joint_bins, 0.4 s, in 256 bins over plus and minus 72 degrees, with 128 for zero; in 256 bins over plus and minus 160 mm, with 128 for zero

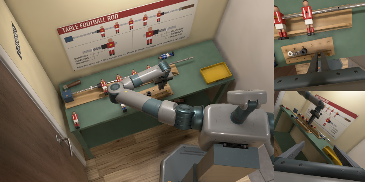R joints -36 24 -5 134 -92 35 -101, 344 -102 114, 60 79 -12, 73 -48 48, 128. L joints 49 64 -65 125 69 -89 82, 449 346 83, 1 0 -100, 41 -91 0, 12. Torso joints 821. Base. Camera -482 414 1791, 46 5 -89, 10 -100 -1

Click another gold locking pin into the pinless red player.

128 128 128 128 128 128 128 255 142 123 131 98 137 123 102 1 128 128 128 128
